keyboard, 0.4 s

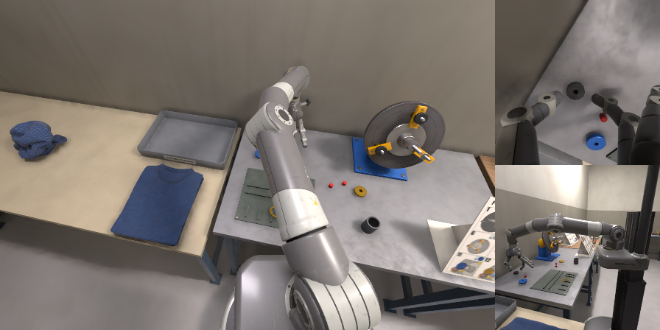R 186 783 778, 0 100 0, 37 0 -93, 52, tips 0 -39 176, 30 125 157, 0 36 178, -30 124 157. Base. Head 0 54. Camera 1694, 0 81 59, 100 0 0

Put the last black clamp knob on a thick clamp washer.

> f4
